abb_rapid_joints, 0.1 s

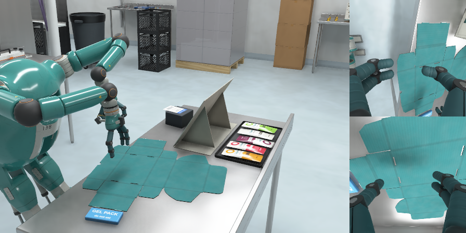R joints 102 54 -70 94 87 -89 -27, 550 -130 131, 14 0 -99, 1 100 0, 95, tips 0 -56 146, 12 56 147, -12 56 147. L joints 122 69 -97 139 77 -72 -81, 404 141 124, 34 0 -94, 94 0 34, 48, tips 0 33 130, 12 -32 131, -12 -32 131. Torso joints 437. Base. Camera 1170 -1310 797, -29 88 -37, 95 31 1
T_ROB_R: MoveAbsJ [101.7,54.0,-69.5,93.9,86.7,-88.9,-27.2], vmax, fine, tool0;
T_ROB_R: g_MoveTo 94.8;
T_ROB_R: Set_thumb [0.0,-56.2,145.8];
T_ROB_R: Set_index [11.5,55.6,146.7];
T_ROB_R: Set_middle [-11.5,55.6,146.7];
T_ROB_L: MoveAbsJ [122.0,68.8,-96.7,138.6,77.4,-72.1,-81.2], vmax, fine, tool0;
T_ROB_L: g_MoveTo 48.1;
T_ROB_L: Set_thumb [0.0,33.2,129.8];
T_ROB_L: Set_index [11.5,-32.0,131.0];
T_ROB_L: Set_middle [-11.5,-32.0,131.0];
Set_torso [437.5];
Set_base [0.0,0.0,0.0];

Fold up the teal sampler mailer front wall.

T_ROB_R: MoveAbsJ [101.7,54.0,-69.5,94.0,86.7,-88.8,-27.1], vmax, fine, tool0;
T_ROB_R: g_MoveTo 95.3;
T_ROB_R: Set_thumb [0.0,-56.3,145.5];
T_ROB_R: Set_index [11.5,56.0,146.4];
T_ROB_R: Set_middle [-11.5,56.0,146.4];
T_ROB_L: g_MoveTo 48.0;
T_ROB_L: Set_thumb [0.0,33.1,129.8];
T_ROB_L: Set_index [11.5,-32.7,130.5];
T_ROB_L: Set_middle [-11.5,-32.7,130.5];
Set_base [13.7,-30.4,1.5];
